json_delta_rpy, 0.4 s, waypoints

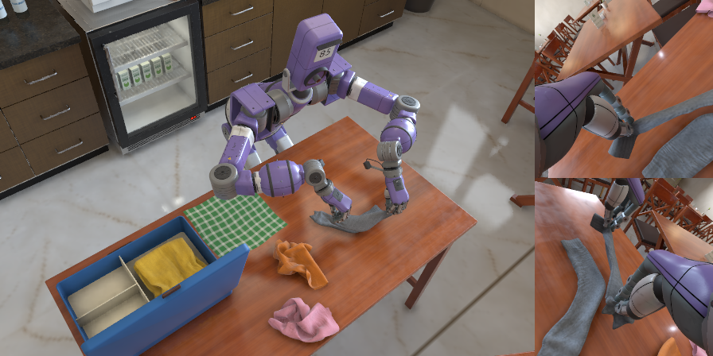R 530 -142 106, 1 0 -100, 86 51 1, 0, tips 14 37 125, 20 50 126, 4 49 125, -13 47 121. L 625 23 107, 3 0 -100, -96 27 -3, 0, tips 15 -38 126, 22 -51 126, 5 -51 126, -13 -47 122. Base. Camera 1142 -976 1486, -50 41 -77, 61 80 3

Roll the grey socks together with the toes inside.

{"right": {"position": {"x": -15.6, "y": -25.8, "z": -4.3}, "rotation": {"roll": -0.3, "pitch": 0.7, "yaw": -0.3}, "thumb": {"thumb_x": 1.8, "thumb_y": 14.9, "thumb_z": -4.7}, "index": {"index_x": -0.7, "index_y": -10.3, "index_z": -3.7}, "middle": {"middle_x": 0.4, "middle_y": -3.5, "middle_z": -1.8}, "ring": {"ring_x": 0.0, "ring_y": -0.2, "ring_z": -0.1}}, "left": {"position": {"x": -15.7, "y": -27.1, "z": -4.3}, "rotation": {"roll": -0.5, "pitch": 0.1, "yaw": -1.0}, "thumb": {"thumb_x": 1.1, "thumb_y": -16.8, "thumb_z": -5.5}, "index": {"index_x": -2.3, "index_y": 9.7, "index_z": -4.2}, "middle": {"middle_x": 0.2, "middle_y": 5.4, "middle_z": -2.7}, "ring": {"ring_x": 0.0, "ring_y": 0.1, "ring_z": 0.0}}}
